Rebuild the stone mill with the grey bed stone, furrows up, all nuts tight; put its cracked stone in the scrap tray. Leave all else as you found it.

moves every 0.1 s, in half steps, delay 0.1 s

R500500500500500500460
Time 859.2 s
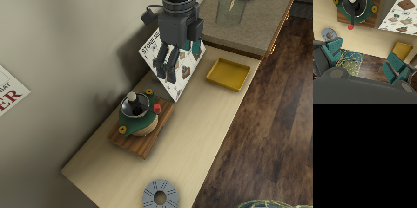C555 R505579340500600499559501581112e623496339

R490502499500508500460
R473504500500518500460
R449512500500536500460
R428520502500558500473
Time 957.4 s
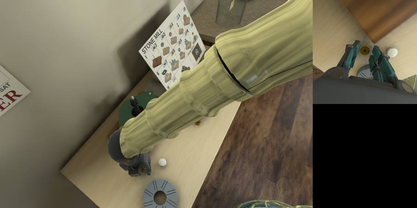C555 R466655293500600500600500503037e557515291

R507402511500574500500e544450481
R502402532500586500500e540458486
R494410551500588500500e532470498
R480426569500588500500e513488498
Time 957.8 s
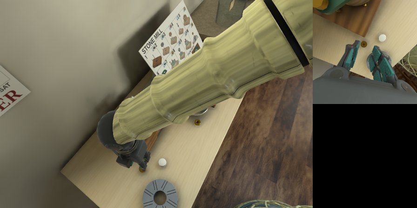C555 R467634298499600500586501449037e565506288

R463442581500584500500e494506504
R451466581500574500500e476526522
R444488576500564500500e462540521
R454508557502546501500e461542510
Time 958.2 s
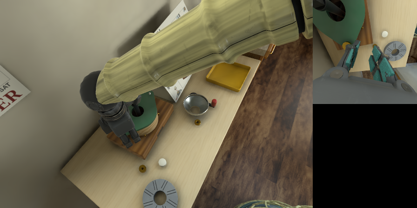C555 R458623315500600500542500409037e561511291

R469520532502526501500
R484514512502510501500
R495506503
hold
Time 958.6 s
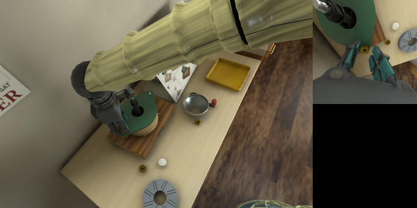C555 R452626321500600500525500403037e557516292

hold
hold
R500500500
R500506500
R498520499500502500500
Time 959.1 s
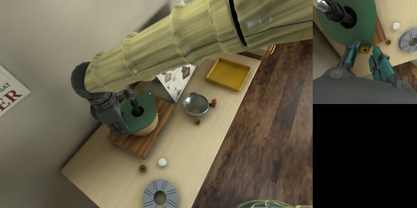C555 R452626321500600500526500403037e557516292

R499530497
R499530497
R500520500500500500463
R502510501
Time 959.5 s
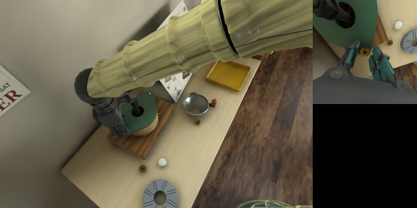C555 R452632321500600500525500403037e554518292

hold
hold
R500500500500478500500
R500500500500432500500
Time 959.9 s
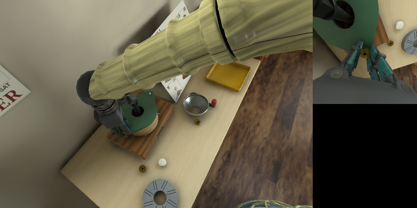C555 R452633321500600500527500404023e555518293

R500500500500396500500e518502569
R500500500498384499500
R500500500498384499500
R500500500498384499500e518520575
